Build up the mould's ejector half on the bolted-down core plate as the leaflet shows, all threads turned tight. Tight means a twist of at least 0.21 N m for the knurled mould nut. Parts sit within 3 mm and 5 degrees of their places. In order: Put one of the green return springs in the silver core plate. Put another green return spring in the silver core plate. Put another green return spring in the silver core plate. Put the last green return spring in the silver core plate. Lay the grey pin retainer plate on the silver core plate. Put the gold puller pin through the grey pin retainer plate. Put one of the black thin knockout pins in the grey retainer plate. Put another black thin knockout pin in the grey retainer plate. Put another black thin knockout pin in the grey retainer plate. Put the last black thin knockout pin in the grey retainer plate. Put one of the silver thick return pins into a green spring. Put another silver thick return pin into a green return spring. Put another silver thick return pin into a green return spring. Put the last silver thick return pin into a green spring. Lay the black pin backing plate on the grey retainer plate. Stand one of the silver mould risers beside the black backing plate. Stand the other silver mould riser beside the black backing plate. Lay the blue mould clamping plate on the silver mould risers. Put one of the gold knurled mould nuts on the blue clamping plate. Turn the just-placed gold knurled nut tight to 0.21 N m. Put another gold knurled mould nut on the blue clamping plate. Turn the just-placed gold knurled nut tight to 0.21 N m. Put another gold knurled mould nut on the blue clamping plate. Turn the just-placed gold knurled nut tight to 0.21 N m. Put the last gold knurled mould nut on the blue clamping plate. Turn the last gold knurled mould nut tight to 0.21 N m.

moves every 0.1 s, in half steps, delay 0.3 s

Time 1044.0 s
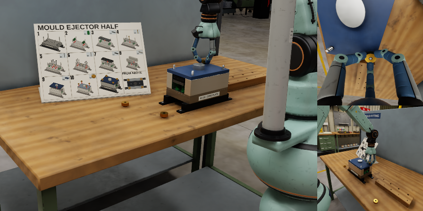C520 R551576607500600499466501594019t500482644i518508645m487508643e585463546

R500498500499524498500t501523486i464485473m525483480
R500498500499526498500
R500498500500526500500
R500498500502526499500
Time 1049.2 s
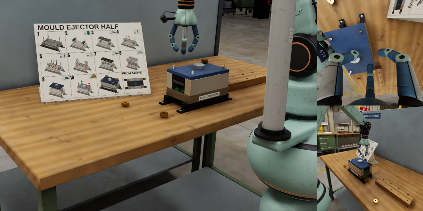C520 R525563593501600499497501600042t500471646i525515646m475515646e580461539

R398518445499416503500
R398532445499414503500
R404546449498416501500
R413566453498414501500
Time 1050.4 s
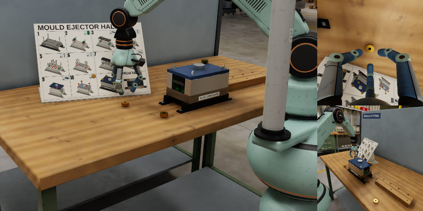C520 R476595566502600499404501473042t500471646i525515646m475515646e543486539

hold
hold
hold
hold
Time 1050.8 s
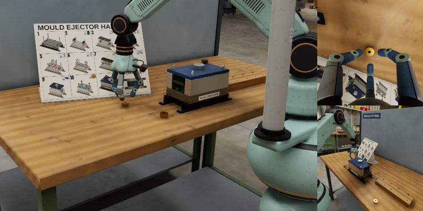C520 R476600566501600499406500465042t500471646i525515646m475515646e541488540

hold
R501502502
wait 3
R503514501
R504530500
R504536500
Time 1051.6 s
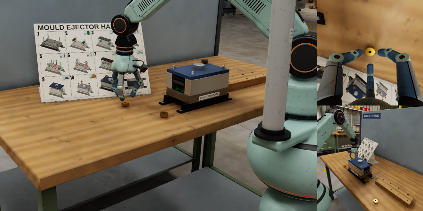C520 R476600566501600499406500465042t500471646i525515646m475515646e541488540

R500532500
R500520500
R500506500
hold
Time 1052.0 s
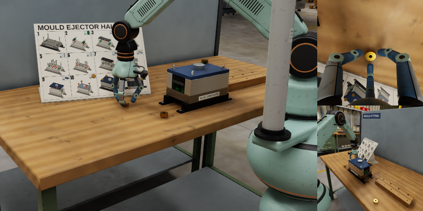C520 R476606566501600499406500465042t500471646i525515646m475515646e540490541

hold
Rt500505500i496497500m504497500
Rt500511500i491494500m509494500
Ri491494500
Rt500505498i493496497m507496497
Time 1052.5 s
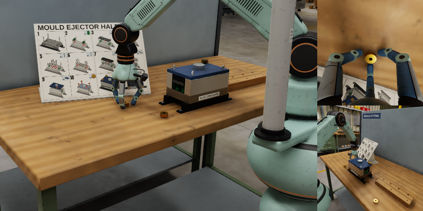C520 R477608566501600499406500465042t500471646i525515646m475515646e539492541

Rt500516492i479488488m521488488
Rt500524486i470483479m530483479
R500496500t500525487i470484480m529483480
R500472500500496500500t500524486i471484479m530483478
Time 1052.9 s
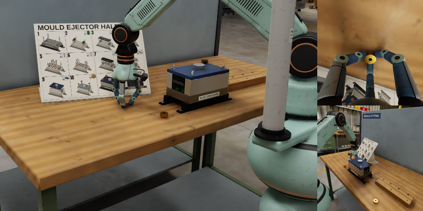C520 R476608566501600499406500465024t500480646i518510646m482510646e539492541

R501444502500492500500t500524486i470484479m531482477
R505416502500480500500i470483478m532482476
R514398504500468500500t500525485
R526392506499464498500t500526484i469483476m534481474
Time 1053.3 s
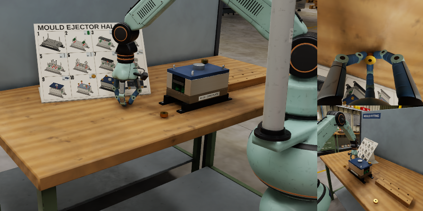C520 R477607566501600499407500464020t500483645i515508644m483509645e540490541

R542396509499464498500
R559404515500462500500t500525485i469484477
R577416518500460500500m533480475
R590434520499462498500
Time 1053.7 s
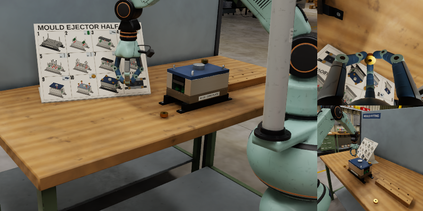C520 R479588567500600499414500448019t500483645i515508644m483509645e548480538

R598452523499464498500
R606468525499462498500
R612480526499462498500t500524485i470485478m532481475
R612492526501462497500
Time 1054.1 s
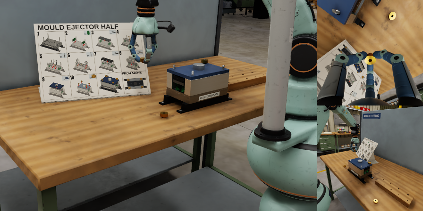C520 R495567570500600499436499423019t500483645i515508644m483509645e564467535

R612498526501462497500
R612502526501462497500
R613502525501464497500
R606502525499466498500i469485478m533481474
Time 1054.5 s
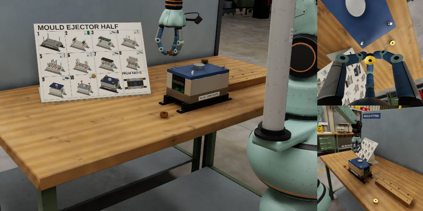C520 R519562576500600499461499408019t500483645i515508644m483509645e580459531

R591502522499470498500
R577504518501474497500
R563506515502478499500
R558512513502480499500
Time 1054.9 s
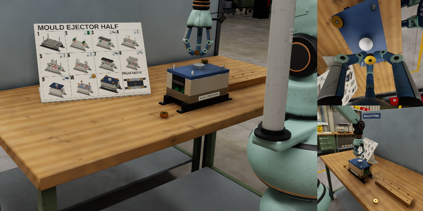C520 R543562581500600498487498401019t500484644i515508644m483509645e592455527

R553518512501482497500
R537530509501486497500
R521538504499490498500
R506526503500494500500
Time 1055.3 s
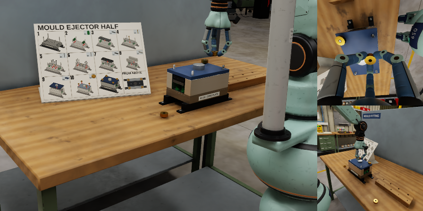C520 R558564585500600499505499400019t500484644i515509644m483509645e597454525

hold
hold
hold
R500500500
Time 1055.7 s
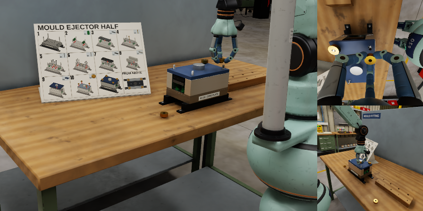C520 R563570586501600498513498401019t500484644i515509644m483509645e596454527

hold
hold
R508506507500484500500
R517510513500470500500t499524486m534480473
R516510512500478500500
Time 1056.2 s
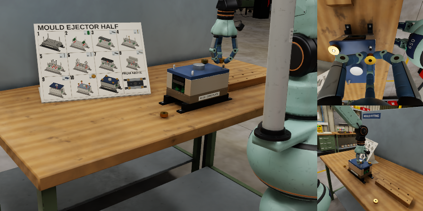C520 R563570586501600499513499401019t500484644i515509644m483509645e596454527

R508508507
R505508502
R503506498t499524486i470485479m533481474
R499504498
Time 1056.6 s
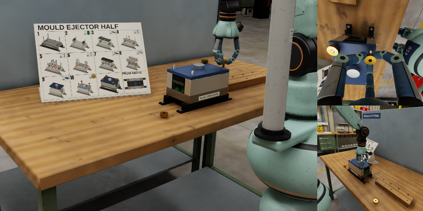C520 R566572588501600498527498404019t500484644i515509644m483509645e596455529

R495504498
R497502502
R499502503
R501502502
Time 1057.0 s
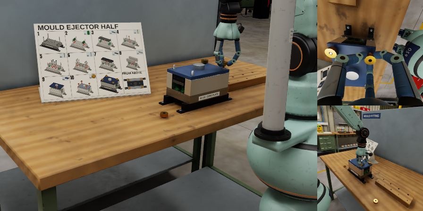C520 R566573588501600499527499404019t500484645i515509644m483509645e596455530

R503502501
R502508499t499523486
R499512498
R497510499
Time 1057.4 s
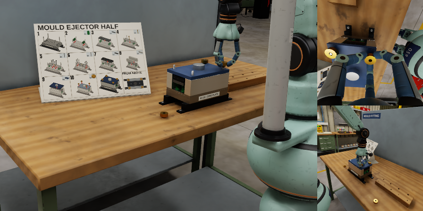C520 R566574589501600499527499404019t500484644i515509645m483509645e595455530

Rt499523486m534481473
hold
hold
hold
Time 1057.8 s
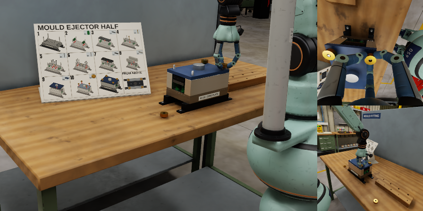C520 R566575589501600499527499404019t500484644i515509645m483509645e595455531

R500502500500546500500
R500502500500594500500
R500502500501608497500
R500502500501612497500
R499502498502612499500
R499502498500612500500t499523486i469487479m533479472
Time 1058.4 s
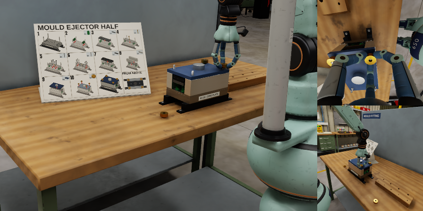C520 R566575589500600499494499400019t500484644i516508645m484510645e595455531

R500502500500610500500
R498502501502610499500
R497502499502612499500
R498502501500614500500
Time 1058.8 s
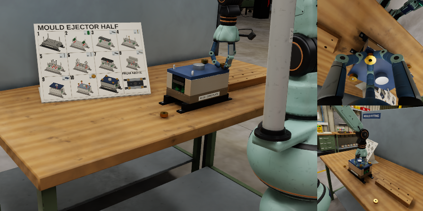C520 R566575588501600499421500438019t500484644i516508645m484510645e595455531

R498502501500614500500
R498502501500610500500
R498502501500612500500
R498502501502612499500
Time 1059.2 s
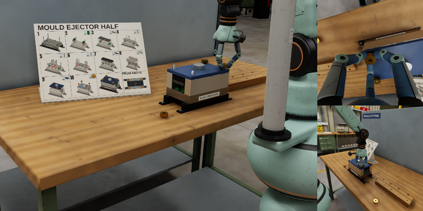C520 R566575588501600499402501517019t500483644i516508645m484509645e595455531

R498502501502612499500
R498502501500610500500
R499502503500612500500t499524486i469487479m533480473
R499502503500612500500
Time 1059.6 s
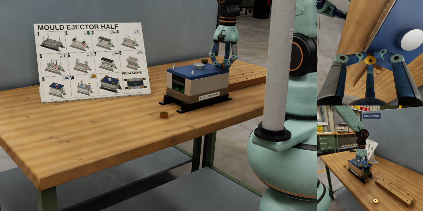C520 R566575588501600499447501585019t500483644i516508645m484509645e595455531

R498502501500612500500
R499502503502614499500t499523486i469487479
R501502502502614499500
R501502502500610500500
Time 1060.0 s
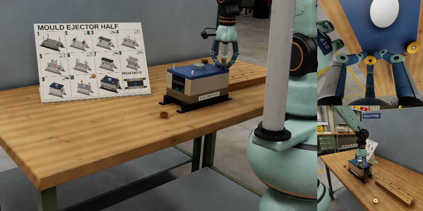C520 R566575588501600499527501596019t500484644i515508645m484509645e595455531

R501502502500612500500
R500502500502612499500
R500502500502612499500
R501502502500612500500t499523486
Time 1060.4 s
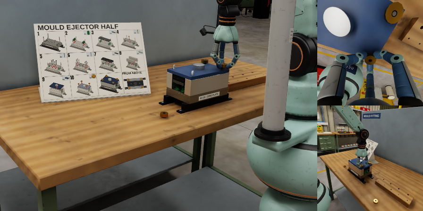C520 R566575588501600499590500544019t500484644i515509645m483509645e595455531

R500502500500610500500t499523486
R500502500500602500500t499523487
R500502500500564500500
R500502500500526500500
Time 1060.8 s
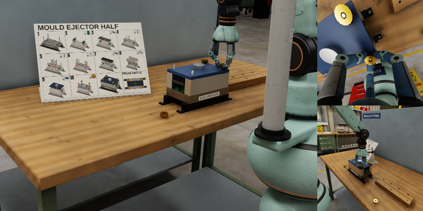C520 R566575589501600499592499462019t500484644i515509645m483509645e595455531

hold
Rt499523487i470488480
Rt499517491i477490486m526484482
Rt500506497i491496496m510494495
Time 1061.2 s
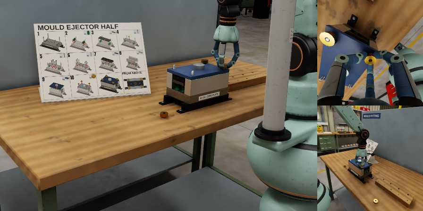C520 R566575589500600499563499422019t500484644i515509645m484510645e595455531

Rt500499500i501500500m499500500
Rt500497500i502501500m498501500
Rt500495500i504502500m496502500
Rt500492501i506504501m495503501
Ri506504501m494503501
Rt500495501i504503501m497502501
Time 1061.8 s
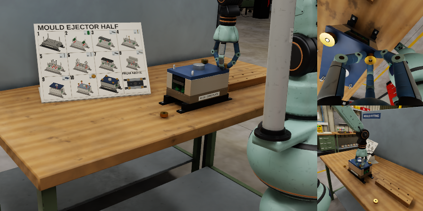C520 R566576589500600499563499422025t500481645i518510645m481511645e595455531

R500498500499492498500
R499494498500450500500
R500492496500406500500
R500494496500386500500
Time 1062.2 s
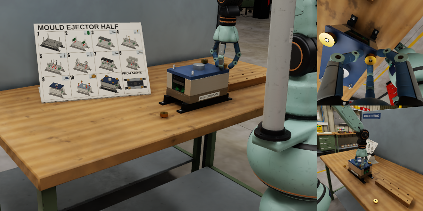C520 R566576589501600499563499423038t500474646i523514646m476514646e595455532

R501498497498382501500
R502500499498384501500
R503500501498382501500
R501500502500384500500
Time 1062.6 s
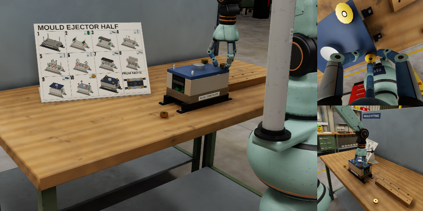C520 R566574588501600499598499482039t500473646i524514646m476514646e595455530

R501502502500382500500
R501502502498382501500
R501500502498382501500
R501500502498382501500
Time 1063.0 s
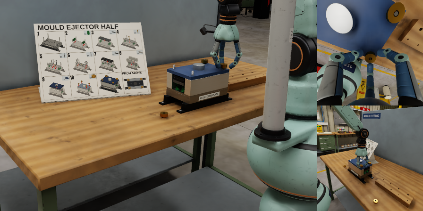C520 R566574588501600499576500565039t500473646i524514646m476514646e595455530

R501500502498384501500
R501500502498382501500
R498500501500382500500
R498500501500380500500
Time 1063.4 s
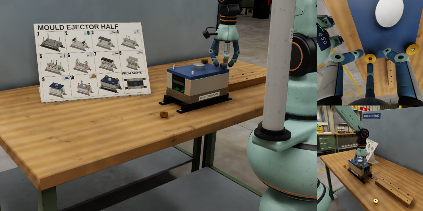C520 R566575588501600499496501600039t500473646i524514646m476514646e595455530

R498500501498384501500
R498500501498382501500
R498500501500384500500
R498500501500380500500
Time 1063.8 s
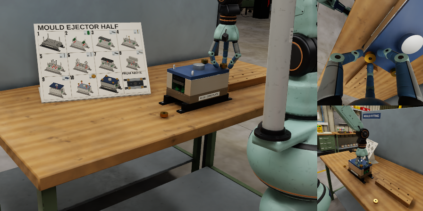C520 R566574589501600499427501568039t500473646i524514646m476514646e595455531

R500500500500382500500
R499500498498382501500
R499500498498382501500
R499500498500384500500
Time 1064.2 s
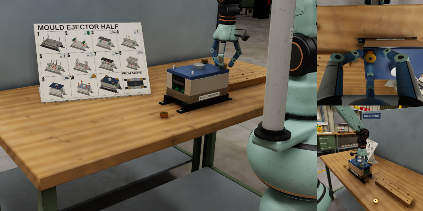C520 R566575589501600499404501474039t500473646i524514646m476514646e595455531

R499500498500382500500
R499500498498380501500
R500500500498392501500
R500500500500430500500
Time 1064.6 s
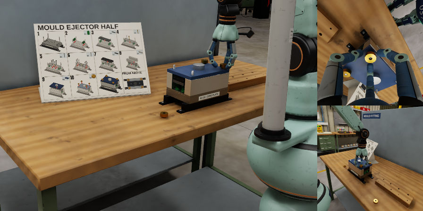C520 R566575588501600499460499408039t500473646i524514646m476514646e595455531

hold
hold
R500500500500500500500
hold
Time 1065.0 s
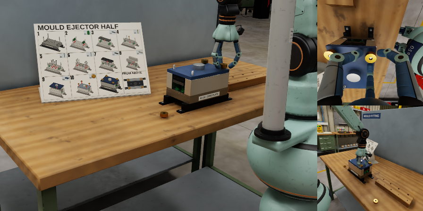C520 R566575588501600499523498403039t500473646i524514646m476514646e595455531

Rt500504500i496497500m505497500
Rt500502500i497498499m503498499
Rt500511496i485491493m515491493
Rt500503501i497498501m504498501
Ri503502502m501500502
Rt500501500i496498499m503499500
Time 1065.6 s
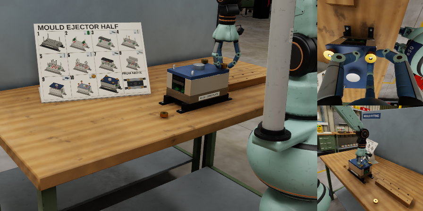C520 R566575588501600499523498403032t500476646i521512646m479512646e595455531

Rt500514493i480489489m518490489
Rt500527484i466480475m532481475
Rt500528483i465480472m534481472
Rt500526485m533482474
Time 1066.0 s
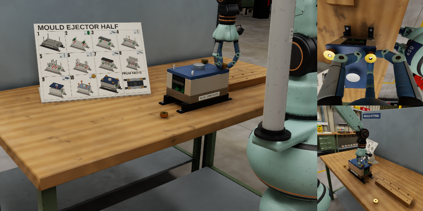C520 R566575588501600499523498403024t500480646i518511646m484510646e595455531

R500498500500508500500
R501498502501550502500
R501498502501594502500
R501498502500614500500
R501498502500618500500
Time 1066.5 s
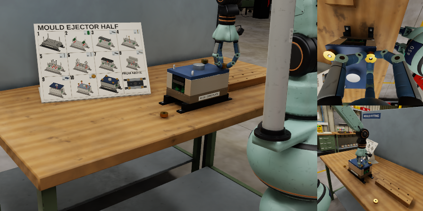C520 R566575588501600499520498402019t500483644i517510645m486507644e595455531

R501498502502618499500m532484475
R503498501502618499500
R503498501500620500500
R503498501500618500500
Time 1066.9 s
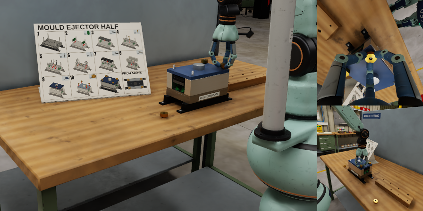C520 R566575589500600499445499417019t500483644i517510645m486507644e595455531

R503498501500620500500
R502498499500618500500
R502498499502618499500
R502498499502618499500
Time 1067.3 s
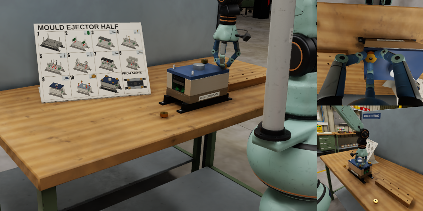C520 R566575589501600499400500491019t500483644i517510645m486508644e595455531

R502498499500620500500
R502498499500616500500
R500498500500618500500
R499498498500616500500t500525485i465481473m531485476
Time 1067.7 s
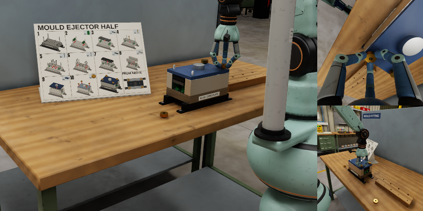C520 R567575588501600499431501573019t500483644i517509645m486508644e595455531

R499498498502620499500
R499498498501618497500
R500498500500616500500
R498498501500618500500
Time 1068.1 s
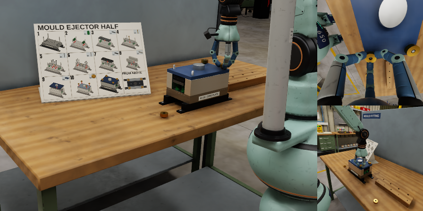C520 R567575588500600499514501599019t500483644i517509645m486508644e595455531

R498498501500618500500
R498498501502620499500
R498498501502620499500
R498498501500618500500
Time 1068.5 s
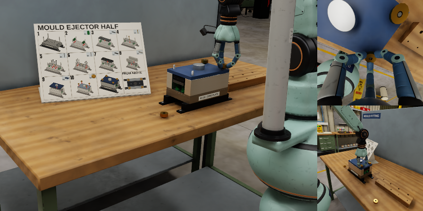C520 R566575588500600499586500552019t500483644i517509645m486508644e595455530

R499498503500618500500
R499498503499610498500
R501498502500568500500
R501498502500524500500
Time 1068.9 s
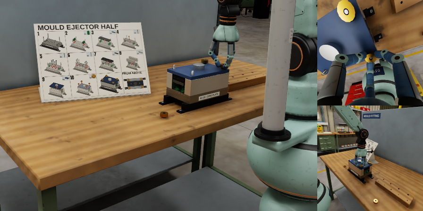C520 R566575588500600499594499465019t500483644i517509645m486508644e595455530

hold
Rt500524486m532485477
Rt500518490i473485482m525489484
Rt500506497i490494495m509496495
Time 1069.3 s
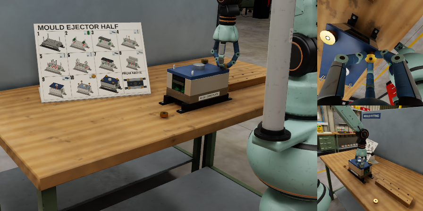C520 R566575588501600499563499422019t500483644i517510645m486508645e595455531

Rt500499500i501500500m499500500
Rt500497500i503501500m498501500
Rt500495500i504502500m497502500
Rt500493501i505503500m493504500
Rt500493502i504502501m492505501
Rm495503501
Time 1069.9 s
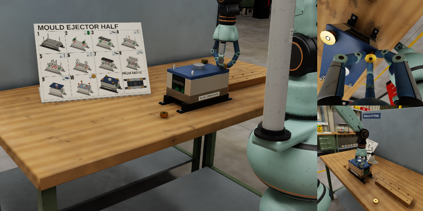C520 R566575588501600499563499422025t500480645i519511646m483510646e595455531

R499500498500492500500i501501501
R502500499500450500500
R502500499500406500500
R502500499500388500500
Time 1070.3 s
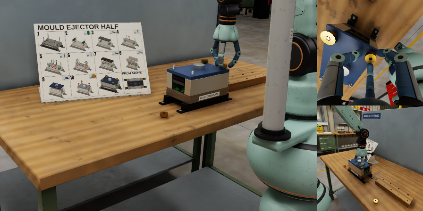C520 R566575588501600499564499423038t500473647i523513646m476514646e595455531

R502500499498382501500
R503500501498382501500
R503500501500382500500
R501500502500384500500
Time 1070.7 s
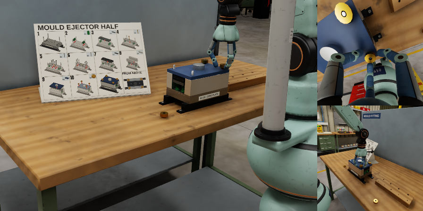C520 R566575588501600499598499482039t500473647i524514647m476514646e595455530

R500500500498384501500
R501500502498380501500
R501500502498384501500
R501500502500382500500
